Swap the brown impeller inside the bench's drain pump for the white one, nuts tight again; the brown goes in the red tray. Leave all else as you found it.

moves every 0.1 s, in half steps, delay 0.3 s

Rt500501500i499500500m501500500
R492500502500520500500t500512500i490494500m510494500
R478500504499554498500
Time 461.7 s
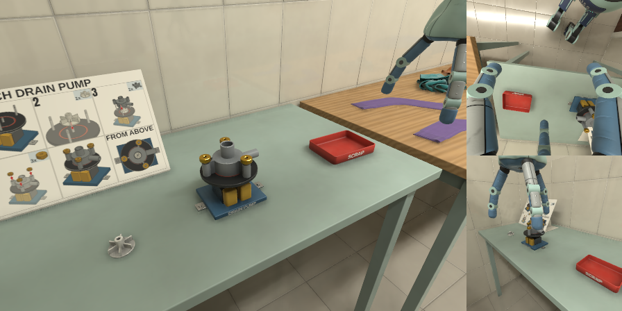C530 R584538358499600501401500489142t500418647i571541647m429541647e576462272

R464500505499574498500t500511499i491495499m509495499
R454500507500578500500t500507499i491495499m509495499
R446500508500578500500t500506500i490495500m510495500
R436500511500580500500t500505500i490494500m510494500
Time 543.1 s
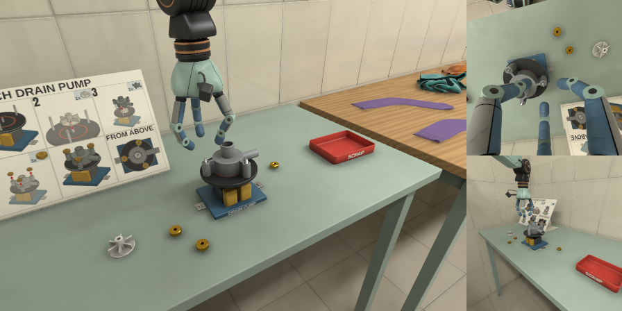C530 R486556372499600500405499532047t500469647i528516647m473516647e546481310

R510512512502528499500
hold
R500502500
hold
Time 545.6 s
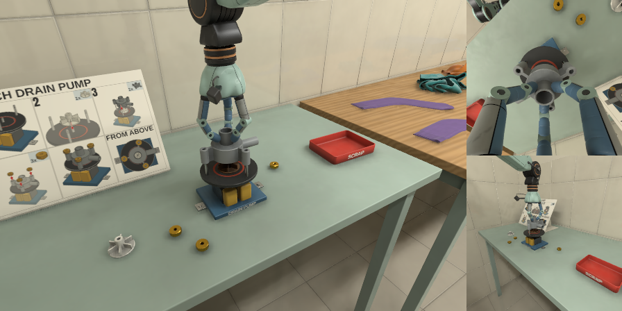C530 R493559379500600500419500559025t500479646i518511645m482510645e548482312

R609498501
R617514501498500501500
R615528499
R606548498
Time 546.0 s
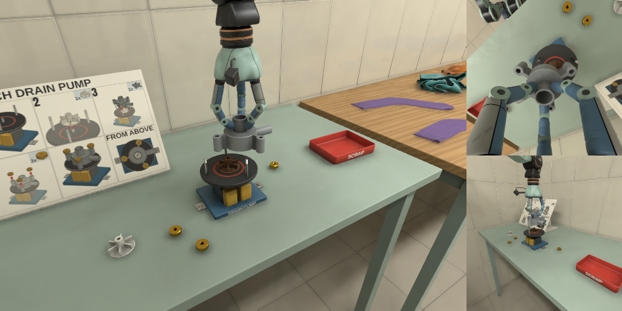C530 R507554379500600501419499559025t500479646i518511645m482510645e558476307

R593566497
R571586500
R550600500
R529598498
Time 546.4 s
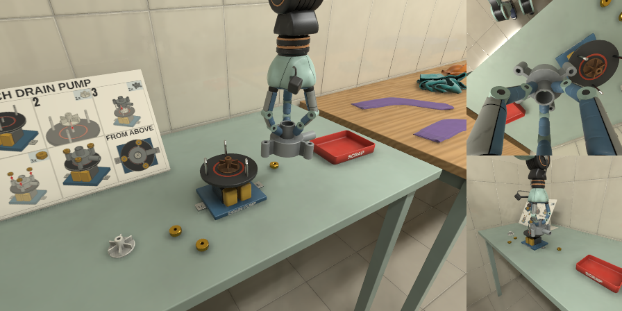C530 R531563379499600500419499559025t500479646i518511645m482510645e567472304

R514584498
R504562499
R500542500
R500520500
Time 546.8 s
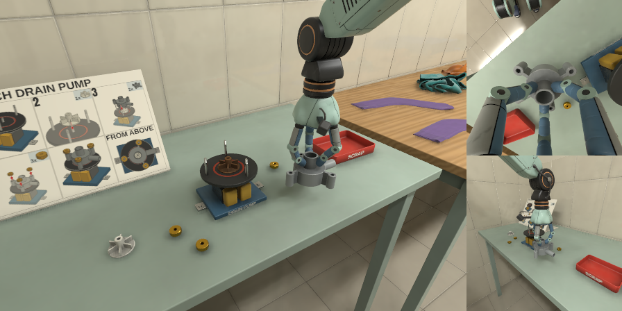C530 R541584379500600499420500559025t500479646i518511645m482510645e566476310

R500506500
hold
hold
Rt500509496i489493495m511493495
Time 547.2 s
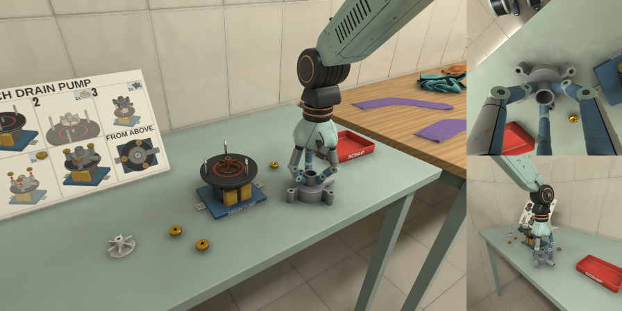C530 R541591379500600500419500559025t500479646i518511645m482510645e566478313

Rt500501500i499500500m501500500
Rt500498500i502501500m498501500
Rt500496500i503502500m497502500
Rt500492500i506503500m494504500
Rt500492500i507504500m493504500
Ri505503501m494503501
hold
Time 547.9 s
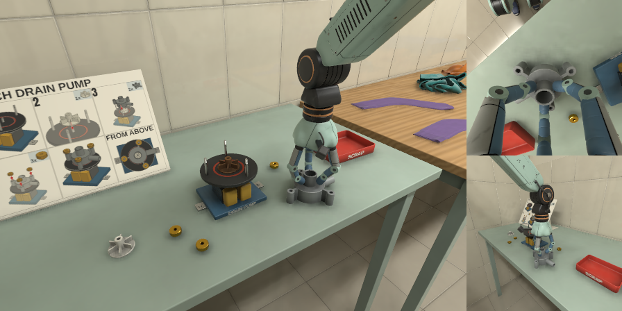C530 R541591379500600500420500559034t500475646i522513646m479512646e566478313

R500488500500508500500t500500501
R500466500500522500500
R496438499500532500500t500509501i495497500m504498500
R485416500500536500500t500505500
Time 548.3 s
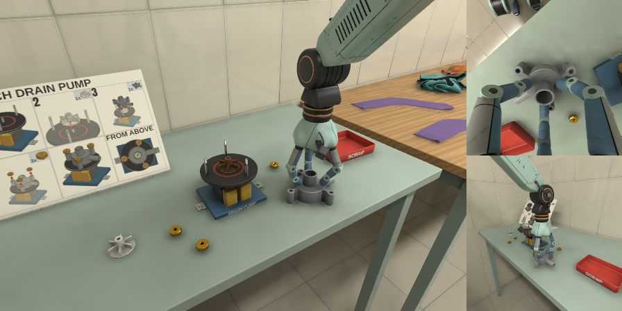C530 R541590379500600500421500561046t500469646i527516647m473515647e566477312

R465408500500538500500t500506500i495497500m504497500
R438412502499536498500t500503500i495497500m504497500
R413428503499536498500t500501500i499499500m502499500
R396452502500536500500t500506497i493496497m507496497
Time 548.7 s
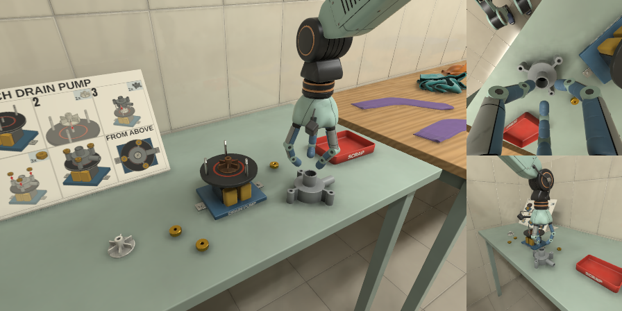C530 R537574379500600500440500580036t500475647i523513647m477513647e567473306

R385470501500536500500t500501500i498499500m502499500
R379484501500536500500
R388494502501536502500t500498501
R402500502501536502500
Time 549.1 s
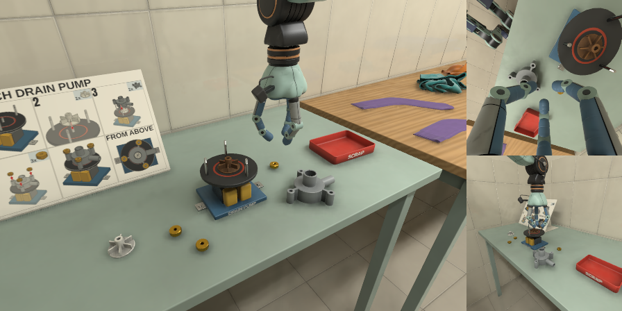C530 R516562379501600500463500593025t500480645i518510645m482510645e560476308

R429510500501534502500
R460522499501534502500
R485522500501528502500
hold
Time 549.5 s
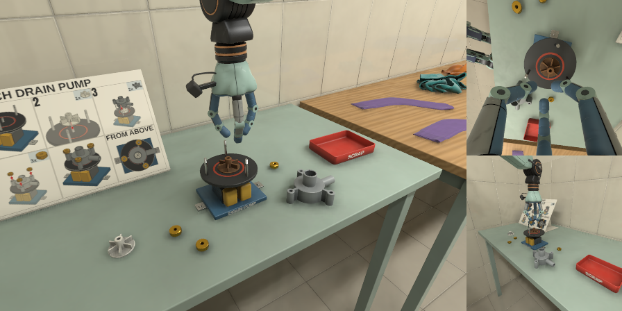C530 R496561379501600500487500599028t500478647i519511647m480511647e551481312

R500502500
R500500500500500500500
hold
hold
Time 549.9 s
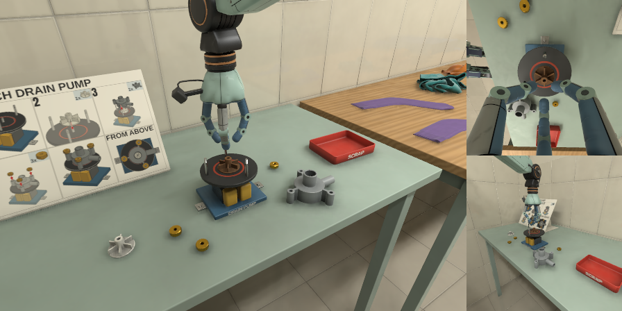C530 R493564379500600500502500600028t500478646i519511647m480511647e548483314

R500516500500464500500
R502532501500430500500
R502542501500432500500
R500546500500446500500
R500540500500470500500
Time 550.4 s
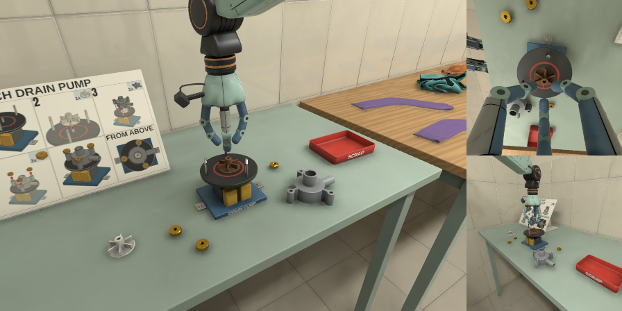C530 R493568379500600500477500597028t500478646i519511647m480511647e547484314

R500530500t500506500i494497500m505497500
R500516500t500504500i498499499m502499499
R499504498501500502500t500505498i492495497m507496497
Rt500505500i495497500m504498500
